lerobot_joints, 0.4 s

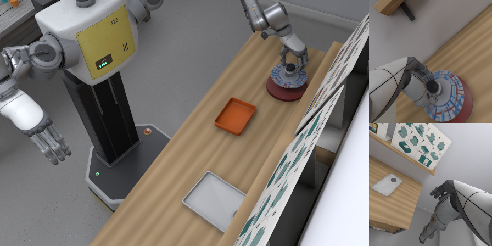R joints 58 116 -28 110 -71 77 -157, 443 -409 496, 0 0 -100, 100 0 0, 104, tips 9 -10 133, 25 112 135, 7 113 135, -11 113 131. L joints 26 93 -49 112 54 -38 52, 575 542 125, -1 1 -100, -100 -8 1, 39, tips 14 -23 134, 25 -78 136, 7 -78 136, -11 -79 132. Torso joints 729. Base. Camera 1070 -522 1187, -46 41 -78, 73 68 -7
{"right_j1.pos": 58.1, "right_j2.pos": 116.0, "right_j3.pos": -27.9, "right_j4.pos": 109.6, "right_j5.pos": -71.2, "right_j6.pos": 76.5, "right_j7.pos": -156.7, "right_grip.pos": 100, "right_thumb_x.pos": 8.8, "right_thumb_y.pos": -10.0, "right_thumb_z.pos": 133.1, "right_index_x.pos": 24.9, "right_index_y.pos": 112.2, "right_index_z.pos": 134.9, "right_middle_x.pos": 6.5, "right_middle_y.pos": 112.7, "right_middle_z.pos": 135.3, "right_ring_x.pos": -11.4, "right_ring_y.pos": 113.1, "right_ring_z.pos": 131.3, "left_j1.pos": 25.7, "left_j2.pos": 93.5, "left_j3.pos": -48.7, "left_j4.pos": 111.8, "left_j5.pos": 53.8, "left_j6.pos": -38.4, "left_j7.pos": 52.1, "left_grip.pos": 38, "left_thumb_x.pos": 14.0, "left_thumb_y.pos": -23.1, "left_thumb_z.pos": 134.2, "left_index_x.pos": 25.1, "left_index_y.pos": -78.4, "left_index_z.pos": 135.7, "left_middle_x.pos": 6.5, "left_middle_y.pos": -78.0, "left_middle_z.pos": 135.5, "left_ring_x.pos": -11.0, "left_ring_y.pos": -78.7, "left_ring_z.pos": 131.5, "t1.pos": 728.8, "forward.pos": 0.0, "left.pos": 0.0, "turn_left.pos": 0.0}

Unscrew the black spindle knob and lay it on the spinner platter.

{"right_j1.pos": 58.0, "right_j2.pos": 116.2, "right_j3.pos": -28.1, "right_j4.pos": 109.8, "right_j5.pos": -71.1, "right_j6.pos": 76.2, "right_j7.pos": -156.7, "right_grip.pos": 100, "right_thumb_x.pos": 8.8, "right_thumb_y.pos": -9.9, "right_thumb_z.pos": 133.1, "right_index_x.pos": 24.9, "right_index_y.pos": 112.2, "right_index_z.pos": 134.9, "right_middle_x.pos": 6.5, "right_middle_y.pos": 112.7, "right_middle_z.pos": 135.4, "right_ring_x.pos": -11.4, "right_ring_y.pos": 113.0, "right_ring_z.pos": 131.4, "left_j1.pos": 35.2, "left_j2.pos": 93.6, "left_j3.pos": -52.6, "left_j4.pos": 101.6, "left_j5.pos": 102.5, "left_j6.pos": -34.4, "left_j7.pos": -16.5, "left_grip.pos": 37, "left_thumb_x.pos": 14.3, "left_thumb_y.pos": -23.4, "left_thumb_z.pos": 134.0, "left_index_x.pos": 25.1, "left_index_y.pos": -78.5, "left_index_z.pos": 135.7, "left_middle_x.pos": 6.8, "left_middle_y.pos": -77.8, "left_middle_z.pos": 135.5, "left_ring_x.pos": -11.0, "left_ring_y.pos": -79.0, "left_ring_z.pos": 131.5, "t1.pos": 730.3, "forward.pos": 0.0, "left.pos": -0.1, "turn_left.pos": 0.0}
